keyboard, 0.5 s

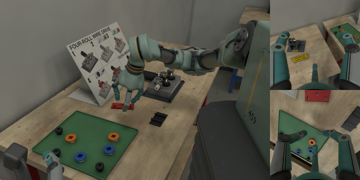R -36 506 756, -23 96 14, 82 27 -50, 52, tips 0 -34 146, 29 17 146, -30 17 146. L -175 320 208, -67 47 58, 46 -35 82, 142, tips 0 82 147, 71 -41 147, -71 -41 147. Base. Camera 624, 0 51 86, 100 0 0

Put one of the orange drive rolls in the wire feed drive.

R> a28 f51 s53 k4 q11 l10 x1 L> s1
